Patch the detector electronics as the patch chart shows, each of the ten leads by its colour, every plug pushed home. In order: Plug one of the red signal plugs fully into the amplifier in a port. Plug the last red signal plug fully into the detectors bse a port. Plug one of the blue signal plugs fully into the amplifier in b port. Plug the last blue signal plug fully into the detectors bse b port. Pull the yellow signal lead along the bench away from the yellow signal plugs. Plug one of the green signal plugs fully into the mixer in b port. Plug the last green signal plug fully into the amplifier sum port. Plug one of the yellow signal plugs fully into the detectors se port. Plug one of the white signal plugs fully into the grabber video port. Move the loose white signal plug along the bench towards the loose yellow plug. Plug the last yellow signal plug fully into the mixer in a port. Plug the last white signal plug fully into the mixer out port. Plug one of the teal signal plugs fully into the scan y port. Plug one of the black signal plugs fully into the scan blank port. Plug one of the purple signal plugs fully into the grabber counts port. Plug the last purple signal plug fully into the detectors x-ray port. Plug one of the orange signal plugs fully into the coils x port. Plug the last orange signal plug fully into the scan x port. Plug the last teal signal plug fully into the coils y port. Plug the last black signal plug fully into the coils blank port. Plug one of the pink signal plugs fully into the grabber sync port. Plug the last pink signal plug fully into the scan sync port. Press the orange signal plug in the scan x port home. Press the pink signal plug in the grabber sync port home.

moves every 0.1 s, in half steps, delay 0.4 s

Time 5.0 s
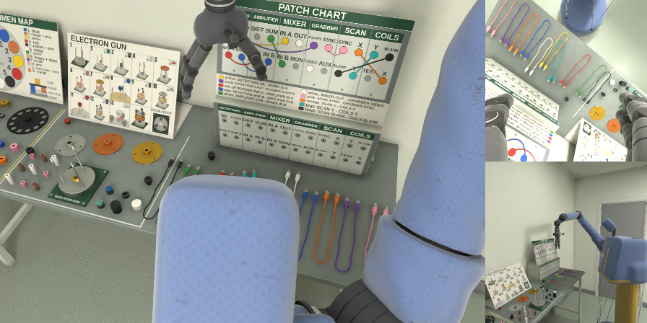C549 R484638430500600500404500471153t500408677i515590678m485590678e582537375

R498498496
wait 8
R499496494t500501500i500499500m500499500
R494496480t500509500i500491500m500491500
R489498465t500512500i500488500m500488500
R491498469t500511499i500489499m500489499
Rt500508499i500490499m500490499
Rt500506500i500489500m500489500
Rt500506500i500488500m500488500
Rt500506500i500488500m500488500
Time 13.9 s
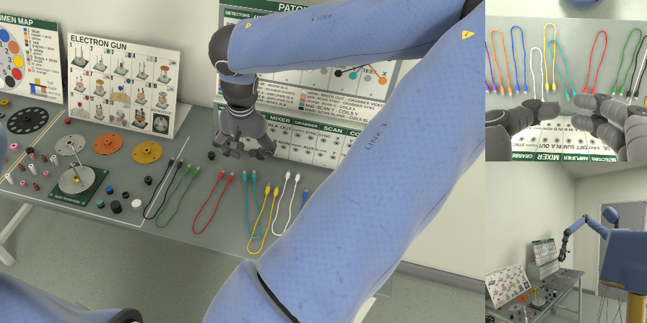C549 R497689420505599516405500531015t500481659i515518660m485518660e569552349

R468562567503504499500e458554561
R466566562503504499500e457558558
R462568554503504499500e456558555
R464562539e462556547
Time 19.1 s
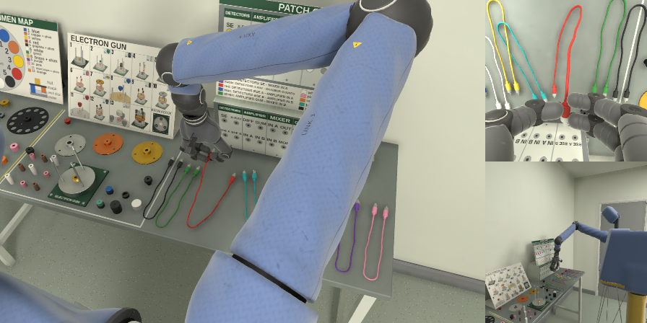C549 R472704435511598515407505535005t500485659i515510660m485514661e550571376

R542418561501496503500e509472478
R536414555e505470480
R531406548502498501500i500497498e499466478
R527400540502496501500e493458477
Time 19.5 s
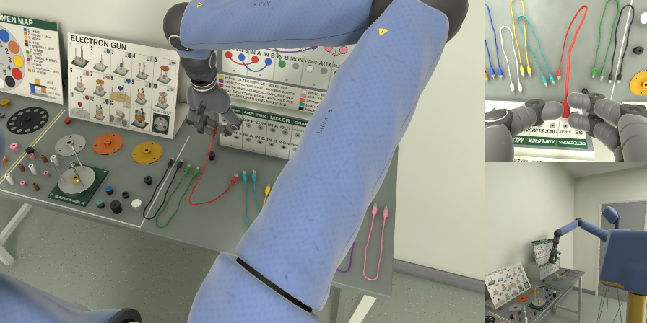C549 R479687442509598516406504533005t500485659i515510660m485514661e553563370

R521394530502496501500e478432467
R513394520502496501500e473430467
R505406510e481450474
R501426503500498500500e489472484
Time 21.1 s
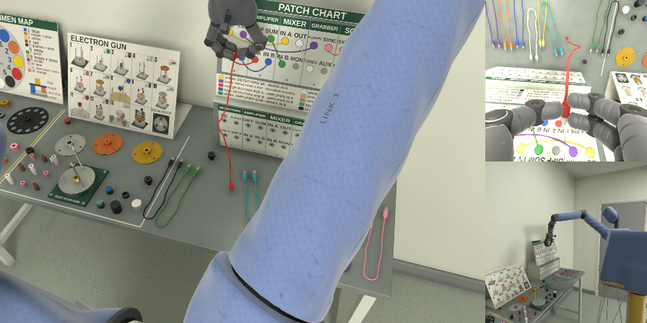C549 R492637459505598517404500528005t500485659i515510660m485513661e548534351

R550488461e543500461
R558494452e551504456
R563496448e554506451
R570498440e559510443
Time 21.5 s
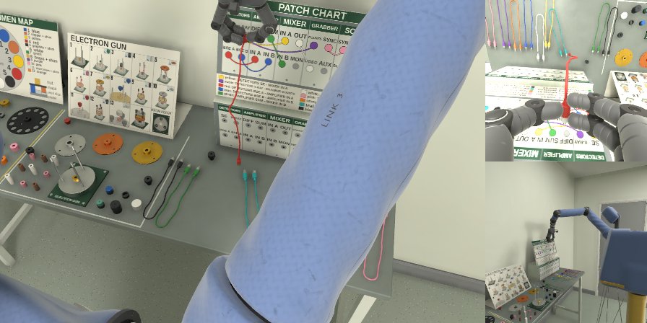C549 R498626454505598517404500527005t500485659i515510660m485513661e550529344

R578498435e563512436
R578498435e562514435
R575498440e555514438
R567496445t500505497e549516444
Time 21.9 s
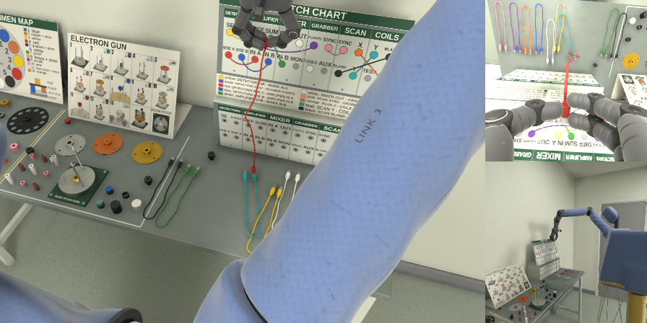C549 R511625446505598517404500528005t500485659i515510660m485513661e560529334

R558496452e541516450
R551504459e536516457
R545516462e537520464
R539526468e537526471
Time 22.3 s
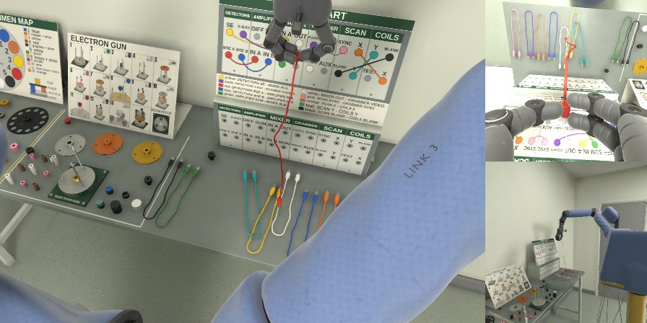C549 R530625431505598518404499527005t500485659i515510660m485513661e576532316

R533538473e533530478
R524548477e530532486
R515558483e533542497
R499566497e532548517
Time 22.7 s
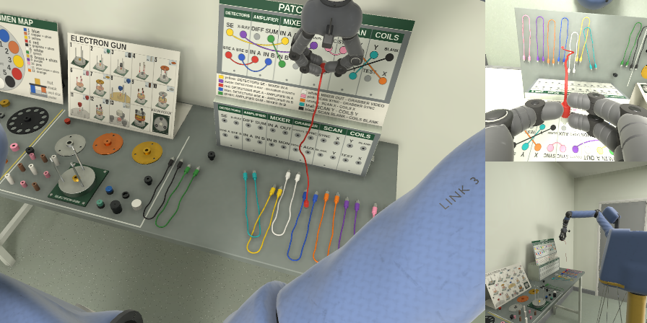C549 R540627424505598517404500527005t500485659i515510660m485513661e582534309

R476570516e514542542
R457572532e497530557
R446580537e488530568
R444584541e490534569
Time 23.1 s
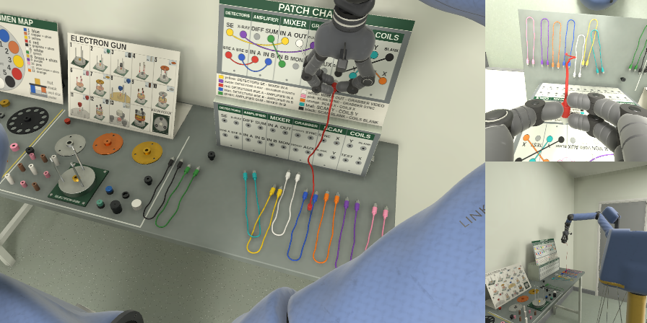C549 R546637419505598517404500528005t500485659i515510660m485513661e588540306

R445588539t500506497i500496498m500494497e485538573
R447586540e483538572
R444586541e481542576
R447584540e480544574
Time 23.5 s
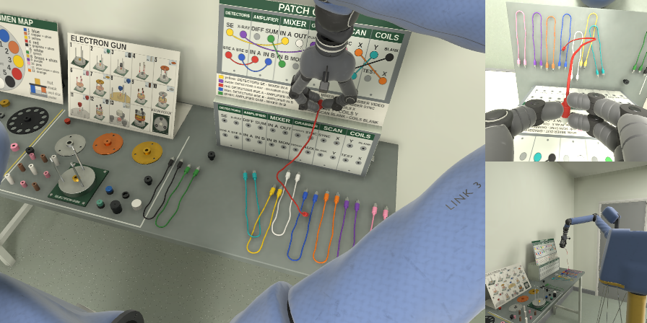C549 R538656426505599516404501528005t500485659i515510660m485513661e587548321

R446588542e474546576
R444586541e472550575
R445584539e472552572
R446584542e468552570
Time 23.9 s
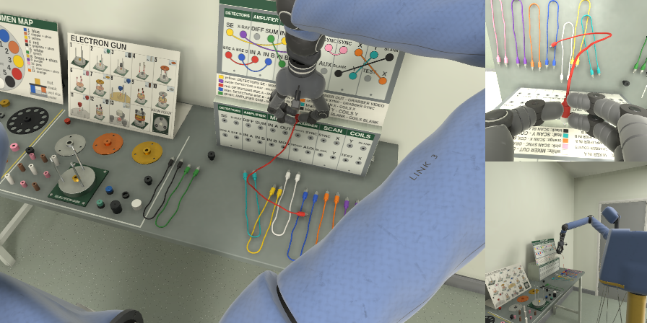C549 R527675434505599516404501528005t500485659i515510661m485513661e581555338

R446586542e466558570
R446586542e465560568
R446588542e460562567
R448586543e457564565
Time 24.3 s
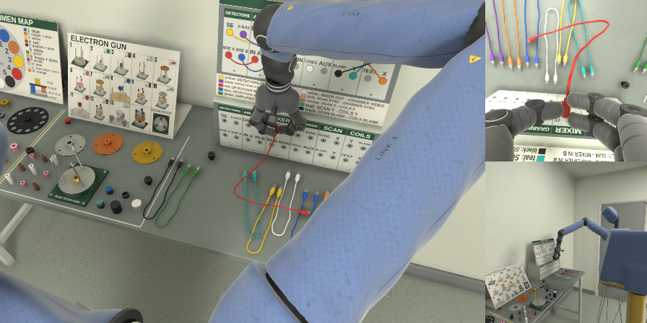C549 R516694443505599516404501528005t500485659i515510661m485513661e573565354

R453584546e458566561
R460578546e459562555
R468568539e465556544
R478550531
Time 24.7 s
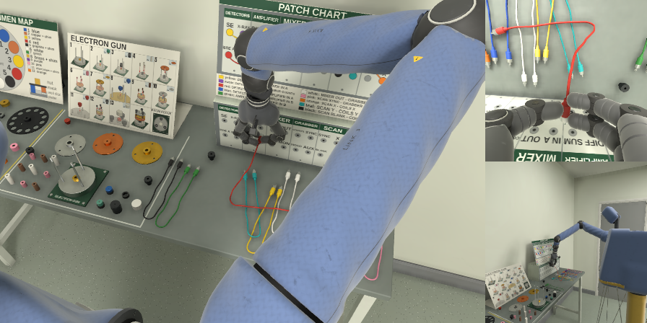C549 R505713452505599516404500528005t500485659i515510661m485513661e564577369

R485534524
R492516514
hold
R497498501t500505497i500497498m500495497
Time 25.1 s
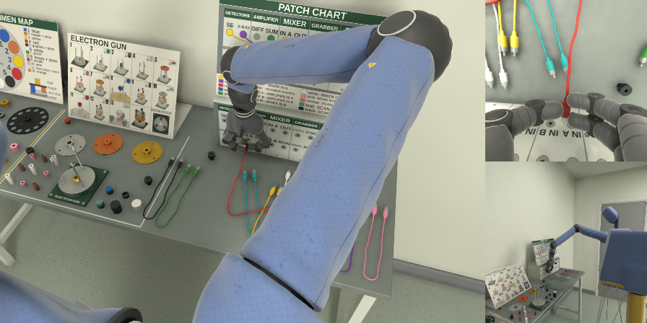C549 R498729461505599516404500528005t500485659i515510661m485513661e555587378

hold
hold
hold
hold
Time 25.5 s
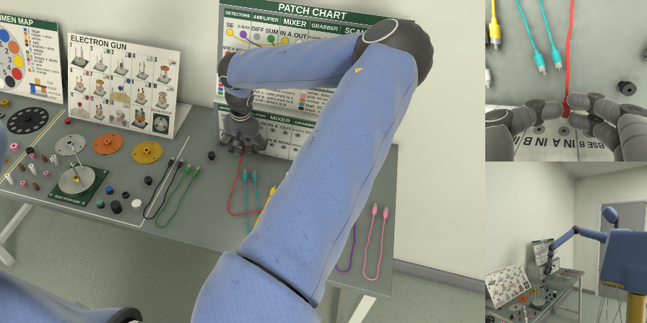C549 R496733464505598517404500528005t500485659i515510661m485513661e554590380

R499496497
hold
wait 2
R501498510499500502500
R502498520499502502500
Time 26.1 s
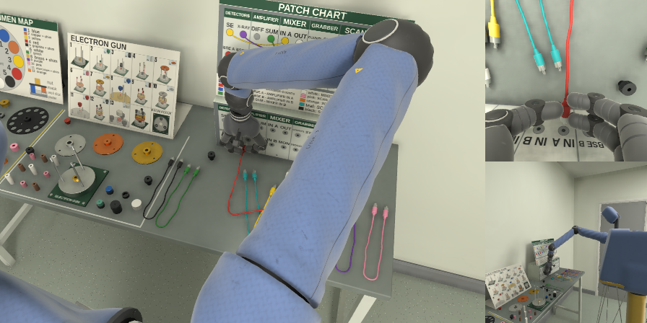C549 R497733464505598517404500528005t500485659i515510660m485513661e554590380

R502498520
R502496515
R502494513
R502494513
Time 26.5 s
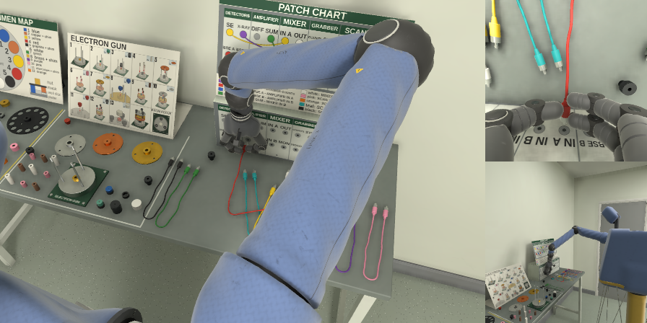C549 R497733465505598517404500528005t500485659i515510660m485513661e554590380

R502494513
R500494512t500506497i500496498m500494498
R501496510m500494497e489500507
R503496511e489500507
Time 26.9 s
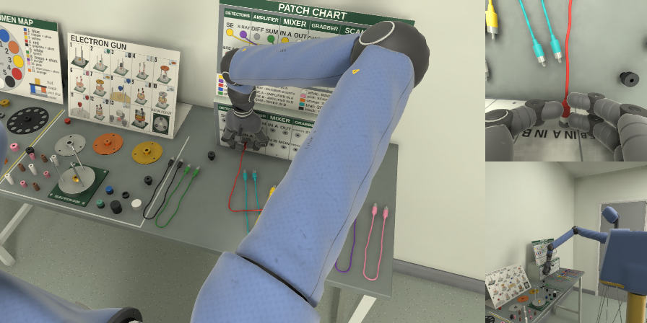C549 R498733468504599516404499528005t500485659i515510660m485513661e553591381

Re495504504
hold
hold
hold
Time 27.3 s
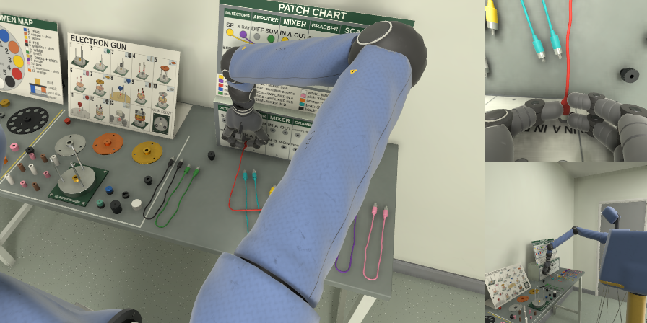C549 R498732469504599516404499528005t500484660i515511661m485513661e552591381

R500496507t500504498i500497499m500497499
R500496504t500501500i500499500m500499500
R498496496502500501500t500499500i500501500m500501500
R496496491502500504500t500497500i500503500m500503500
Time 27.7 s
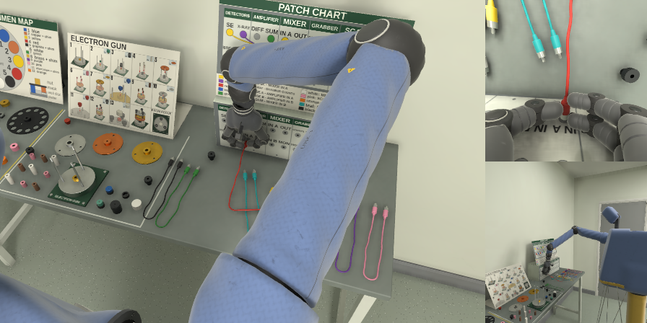C549 R498732470504599516404500528005t500484660i515511661m485513661e552591382

R490496478t500496500i500505500m500505500
R486498470502500504500i500507500
R482498477t500499499
R485500490i500503499m500501499
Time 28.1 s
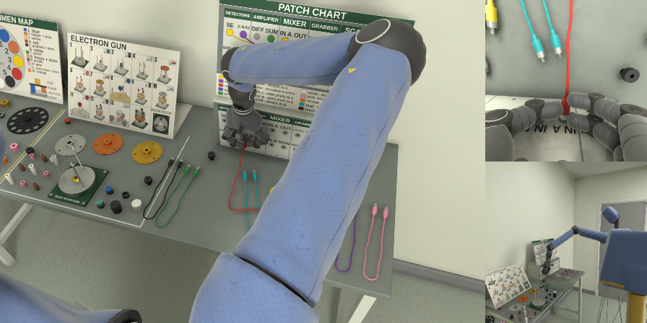C549 R498732469504598517404499528006t500484660i515511661m485513661e554591380

R490500505
R499500513
R503498514
R503496514
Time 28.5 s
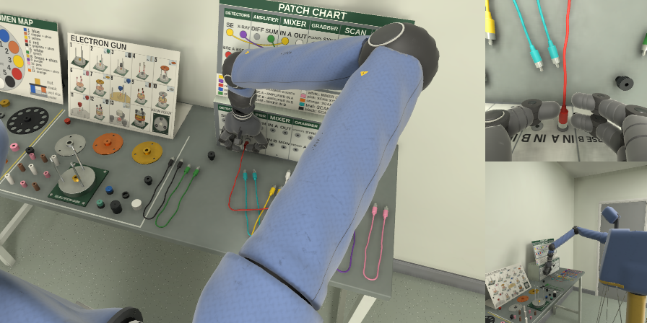C549 R495733465502598518404496528015t500481659i515518661m485518661e556591379

R504496517
R502498515500500500500
hold
hold
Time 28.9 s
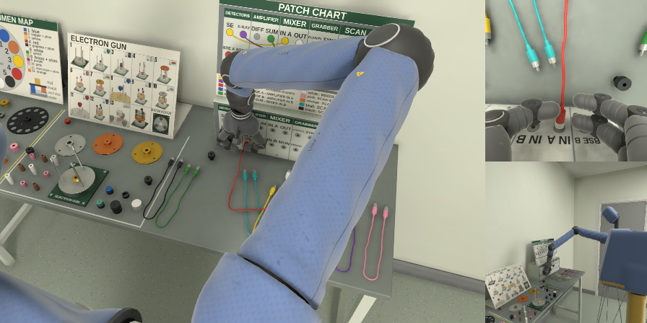C549 R495733466502598518404496528015t500481659i515518660m485518660e555592380

hold
hold
hold
R499494494t500501501e505496496
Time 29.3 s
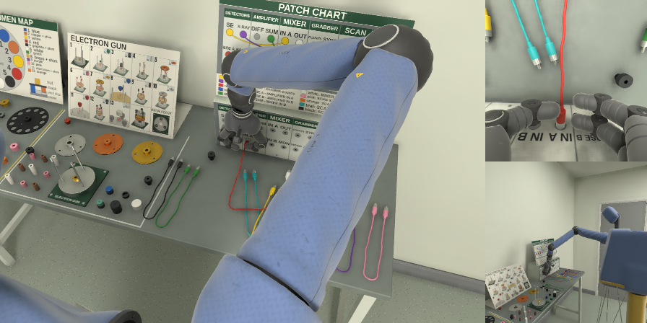C549 R496733467502598517404497529015t500481658i515518660m485518660e555592380

R500490481e511490490
R499472476t500501501e514480485
R503454476500502500500e516474482
R522458464500516500500t500499500
R546482449498532499500
R564494439498544499500
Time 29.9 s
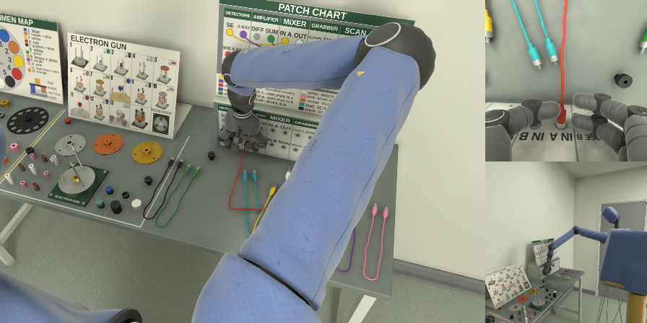C549 R496733466502598518404496529014t500481659i515518660m485518660e556591379

R569496435498548499500e549504462
R572496429498552499500e550498458
R570494428497552498500
R569494430497554498500
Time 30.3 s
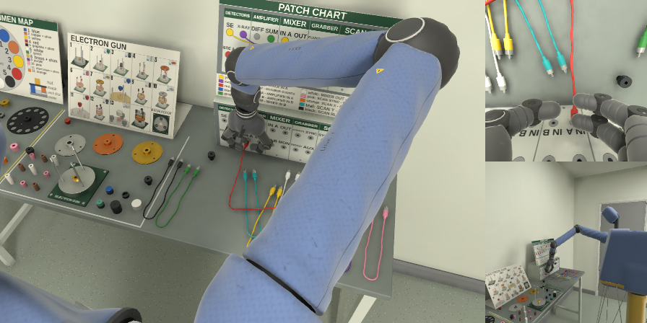C549 R503726457504598517410496543015t500481659i515518660m485518660e565587371

R571496431497554498500
R571496431497554498500e547508454
R574496431497554498500e543504454
R571494431497552498500e546504449
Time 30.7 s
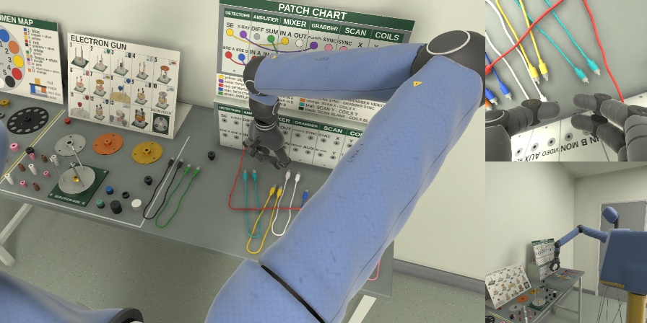C549 R519725443511599514432497573015t500481659i515518660m485518660e576586361

R570494433498550499500e545508446
R560494441498546499500
R548496452497542498500
R523498474497524498500
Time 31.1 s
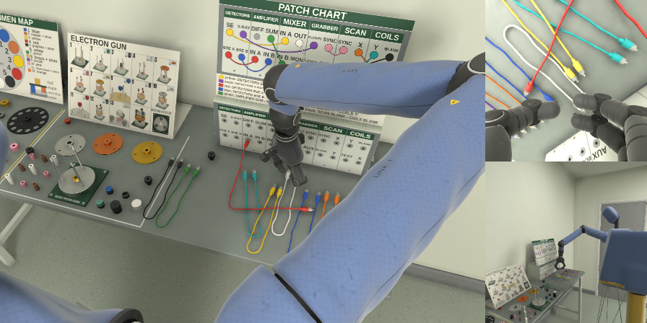C549 R535725428515599507466499594015t500481659i515518660m485518660e587587350

hold
hold
R497496498
hold
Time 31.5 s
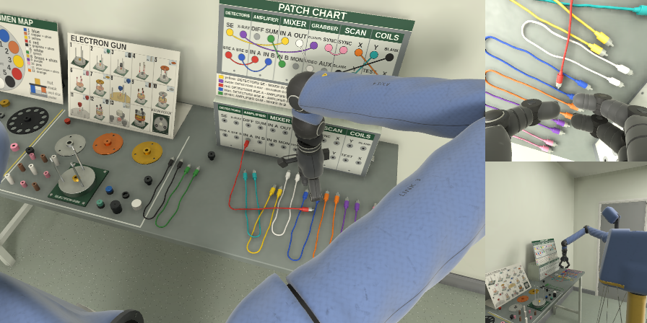C549 R546725418516599502494499600015t500481659i515518660m485518660e593588343

hold
hold
hold
hold
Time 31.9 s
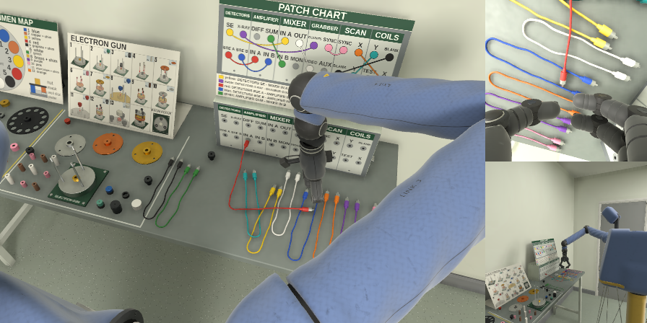C549 R547725417517599500497500600015t500481659i515518660m485518660e593588343

R484514492500504500500
R471536489500508500500
R469562490500508500500e487538532
R474574493501508498500
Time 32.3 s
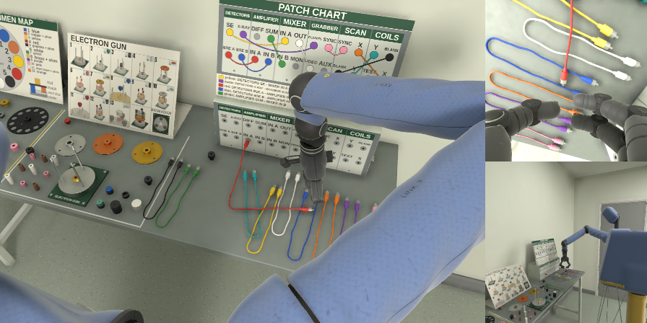C549 R547725417517599500497500600015t500481659i515518660m485518660e593588343

R485568493
R493554496
R497538498502500501500e510546499
R497530498e513552494
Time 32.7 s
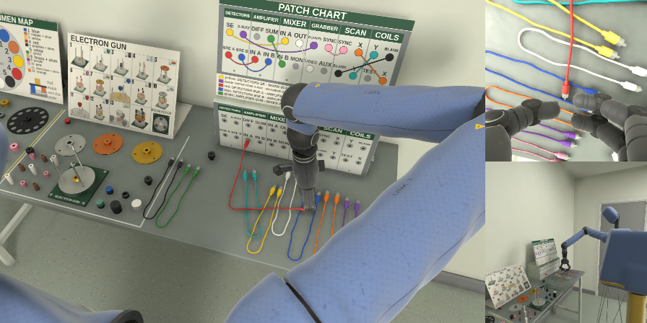C549 R542737415518598499503500600015t500481659i515518660m485518660e590595349

R498516499e511538493
Re509522494
hold
hold
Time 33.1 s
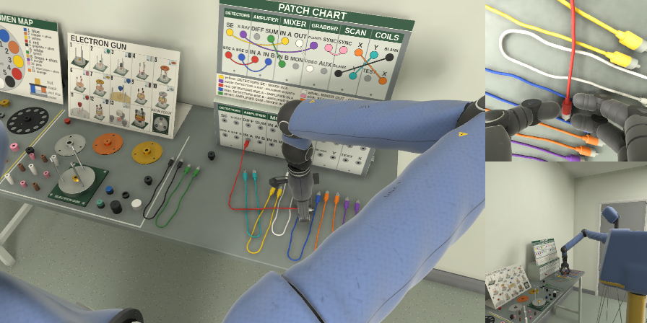C549 R541746414517598499504500600015t500481659i515518660m485518660e590602350

hold
hold
Rt500505499i500496500m500496500
Rm500495500
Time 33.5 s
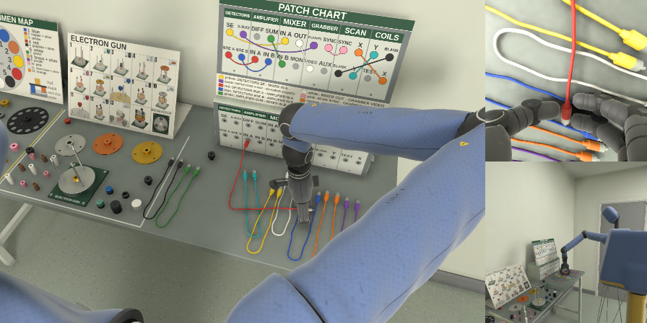C549 R541747415517598499504500600015t500481659i515518660m485518660e592606349

Rt500505499i500495500m500495500
Rt500504500i500495500m500495500
Rt500498500i500495500m500501500
Rt500500499i500499499m500498499
Rt500503498i500498498m500496498
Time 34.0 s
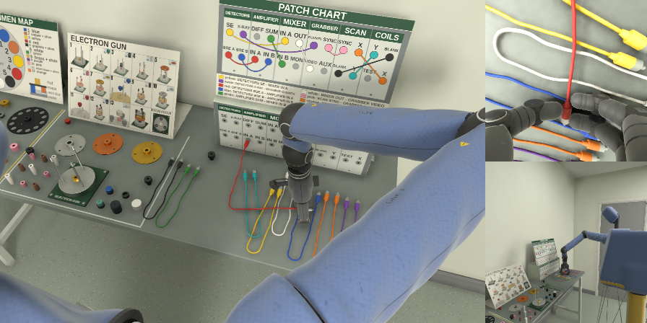C549 R541747415517598500504500600007t500485658i515514660m485514660e592606349

Ri500498498
hold
Rt500504498m500496498
Ri500497499m500495498
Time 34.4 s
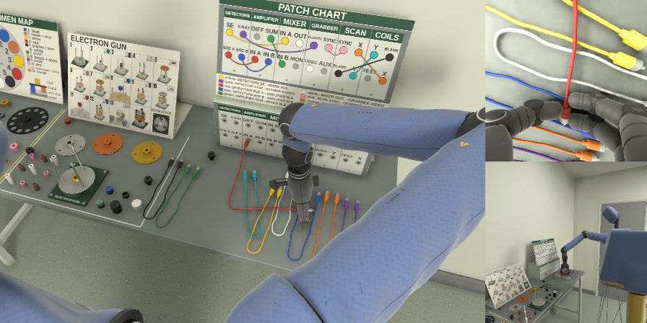C549 R541747415517598500504500600007t500484658i515512660m485514660e592606349

Rt500505498
hold
hold
hold
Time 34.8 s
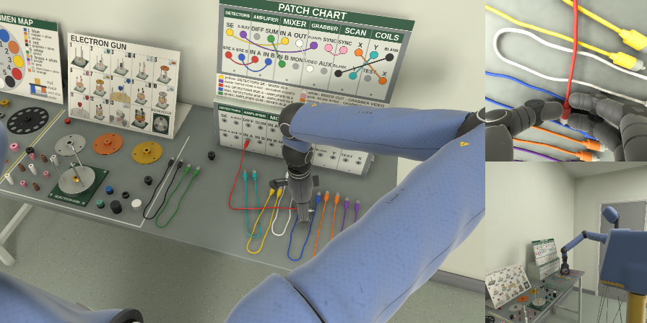C549 R541747414517598500504500600006t500485658i515512660m485513660e592606349

hold
R497498501
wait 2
R497498498
hold
R498494499
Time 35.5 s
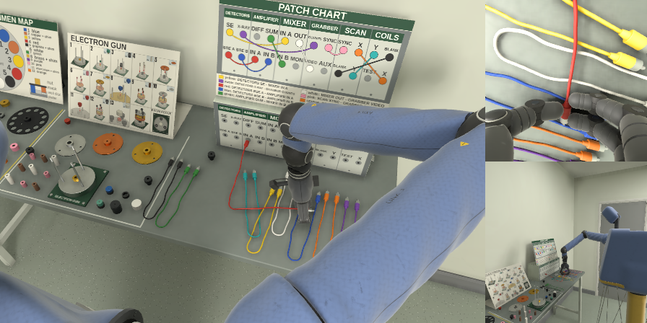C549 R541747415517598499504500600006t500485658i515512660m485513661e592606350

R498488499
R498476499500498500500
R497464498500494500500
R497448498500488500500e507472485
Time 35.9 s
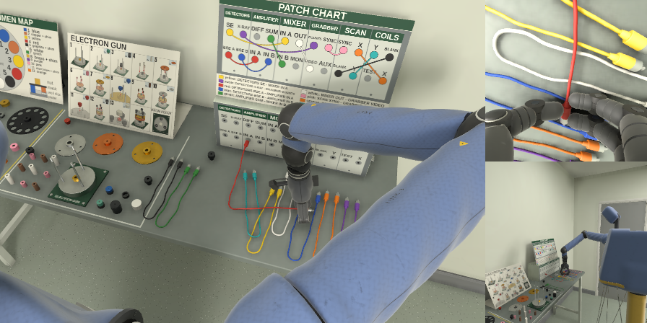C549 R541747415517598499504500600006t500485658i515513660m485513661e592606350

R497432498500478500500e508460479
R492416505500472500500e502450482
R482410510500468500500e496448488
R466420524498466499500e485454505
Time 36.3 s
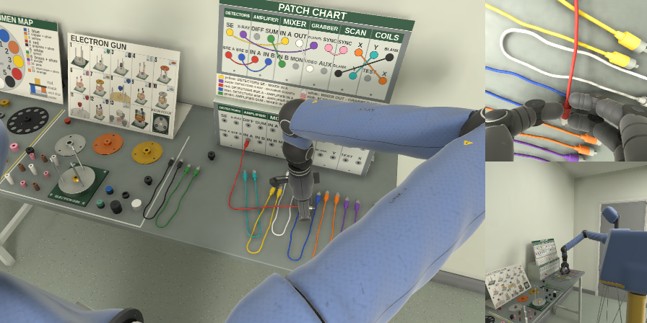C549 R541742415517599500501500600006t500485659i515513660m485513661e593602347

R447438540498464499500e470466529
R431462554498462499500e459478547
R424480558500462500500e452488555
R422492557500460500500e452496555
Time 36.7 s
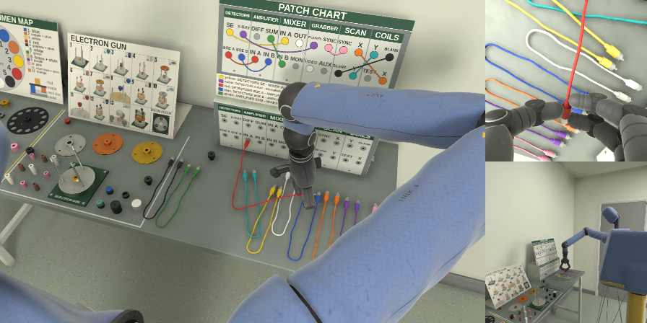C549 R539725416517599504480499598006t500485659i515513660m485513661e592591345

R424494558500460500500e450500554
R421494559500460500500e447500554
R422496557502460501500e450504549
R421494559502460501500e449502548
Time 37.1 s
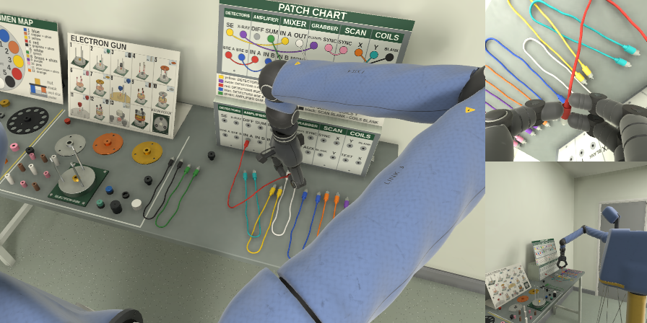C549 R527719426516599507457500590006t500485659i515513660m485513661e585587353

R423496560502462501500e448502545
R423494560502462501500e446504544
R424494558502462501500e445504543
R423496560502464501500e442506544
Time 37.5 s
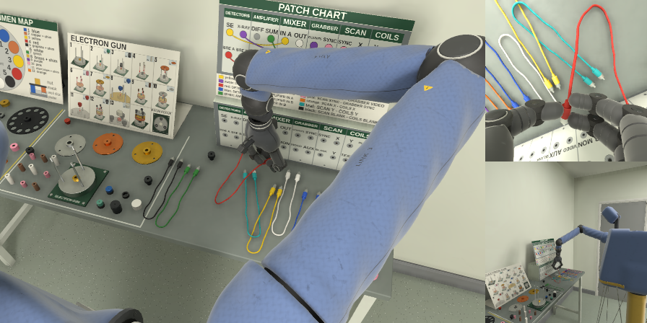C549 R509718440513599512430501571006t500485659i515513660m485513661e570586367

R423500560502466501500e439512545
R428514559502468501500e440520543
R439536556502472501500e443532542
R457552546503480499500
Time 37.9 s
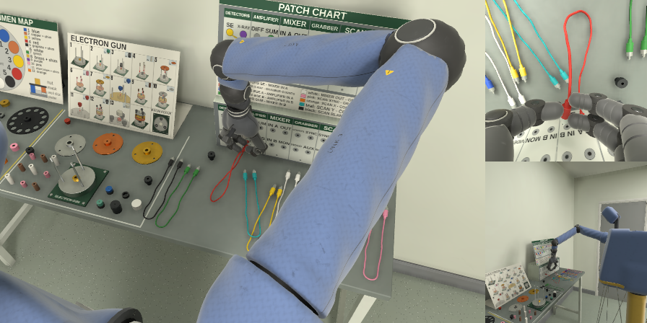C549 R493718453509599514413500550006t500485659i515513660m485513661e557586377

R475554532503490499500
R488546519
R497536508
R498522503
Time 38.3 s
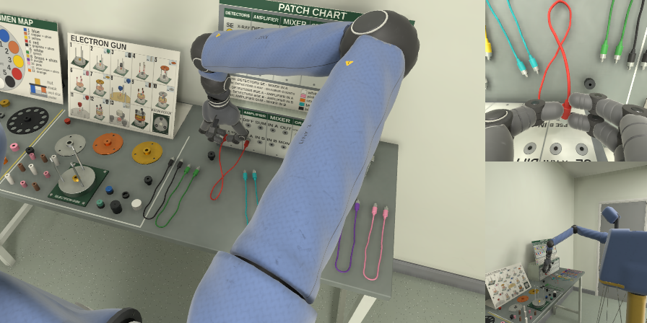C549 R481722464505599516405500532006t500485659i515513660m485513661e547589384

hold
hold
hold
R502498504506494499500
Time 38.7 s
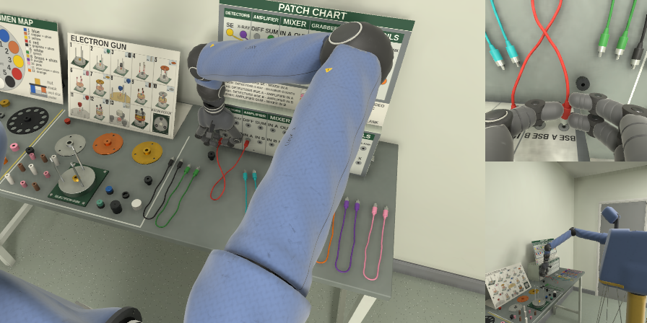C549 R477732470505599516404500527006t500485659i515513660m485513661e543596388

R504498509511488497500
R503498507
R500496504
R499496506
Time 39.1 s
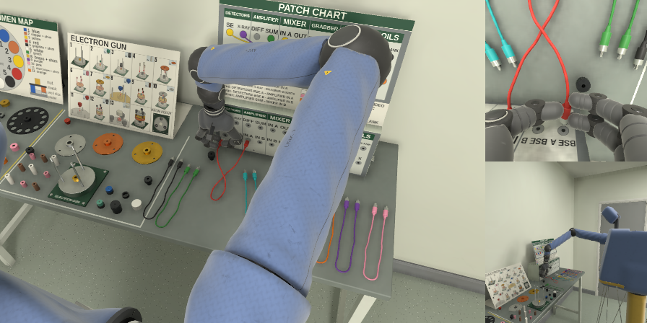C549 R477733470505598517404500527006t500485659i515513660m485513661e543597388

R501498510
R503496511
R502494513e492502505
R502494513e490500505
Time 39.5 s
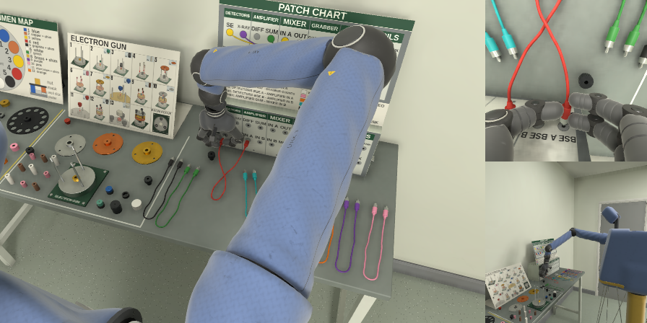C549 R478733472505598522402500522006t500485659i515513660m485513661e544597387

R502494513
R500494512
R500494512
hold
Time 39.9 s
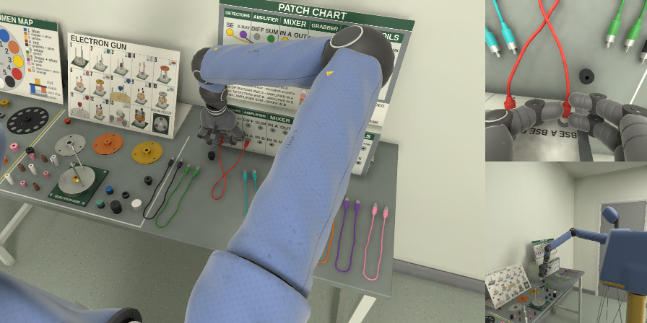C549 R479733474505598522402500522006t500485659i515512660m485514661e543596388

hold
R498496503i500497498
R497496501t500501498i500500499m500499498
R496496495498504503500t500498500i500504500m500503499
